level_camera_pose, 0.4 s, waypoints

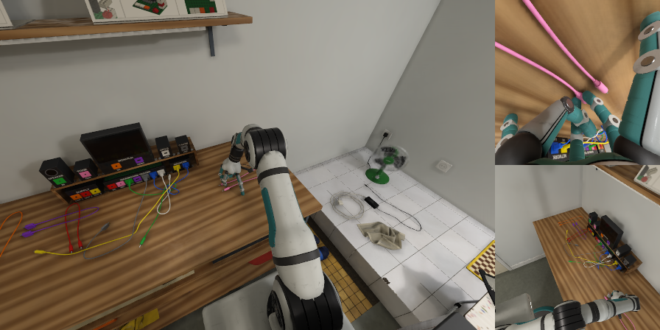R -110 770 695, -30 94 -16, -83 -35 -44, 23, tips 0 28 100, 112 -36 129, 11 11 148, -10 10 147, -112 -36 129. Base. Camera 783, 0 68 73, 100 0 0
R472693424470594484417465456023t500500500i500500500m500500500r500500500l500500500 B500500500

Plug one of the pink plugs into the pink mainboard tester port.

R473692424470594484417466456008m489497496r511497496
